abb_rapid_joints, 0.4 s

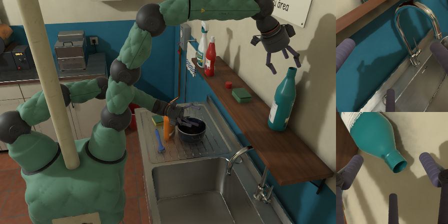R joints 96 -4 3 73 4 54 28, -13 -818 1599, -4 -57 -82, 84 -47 29, 82. L joints -55 91 13 44 91 72 46, 197 -563 1239, -68 -73 0, -73 68 0, 102. Torso joints 514. Camera -785 -225 1970, 82 -16 -55, -19 -98 0
T_ROB_R: MoveAbsJ [96.2,-4.3,2.9,72.6,3.6,53.6,27.6], vmax, fine, tool0;
T_ROB_R: g_MoveTo 81.9;
T_ROB_L: MoveAbsJ [-54.6,91.2,13.4,44.1,90.7,72.2,46.4], vmax, fine, tool0;
T_ROB_L: g_MoveTo 102.0;
Set_torso [514.5];

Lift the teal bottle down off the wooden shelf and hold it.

T_ROB_R: MoveAbsJ [96.1,-1.6,4.4,72.3,3.7,50.0,27.3], vmax, fine, tool0;
T_ROB_L: MoveAbsJ [-54.6,91.1,13.5,44.3,90.8,72.3,46.3], vmax, fine, tool0;
